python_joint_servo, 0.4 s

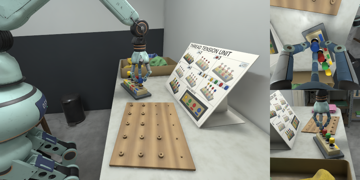R joints 8 41 85 2 46 -135, 548 -78 865, 0 0 -100, -59 81 1, 31, tips 0 -24 146, 21 12 147, -20 12 147. Torso joints 272. Camera 237 -686 1118, 37 83 -43, 90 -43 -5
arm.servo_j([0.137, 0.720, 1.488, 0.032, 0.799, -2.363])
arm.gripper.move(0.031)
arm.move_thumb(0.000, -0.024, 0.146)
arm.move_index(0.021, 0.012, 0.147)
arm.move_middle(-0.020, 0.012, 0.147)
torso.move(0.272)

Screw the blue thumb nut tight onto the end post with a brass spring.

arm.servo_j([0.136, 0.720, 1.486, 0.027, 0.802, -2.877])
arm.move_thumb(0.000, -0.023, 0.146)
arm.move_index(0.020, 0.012, 0.147)
arm.move_middle(-0.020, 0.011, 0.147)
